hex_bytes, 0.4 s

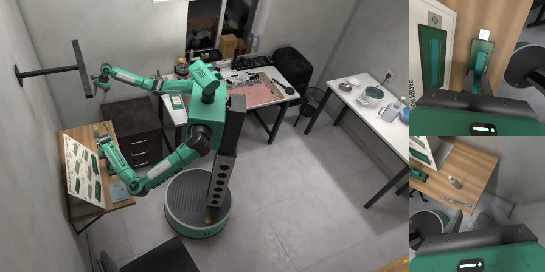R -581 1446 1554, -27 87 -42, -85 -1 53, 70. L -441 1610 1132, 1 100 1, 92 -1 40, 16. Base. Camera 2459, 8 75 66, 99 -11 0

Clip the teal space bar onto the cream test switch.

8008008008008008005DE7F17FC828800800800FFF800800800
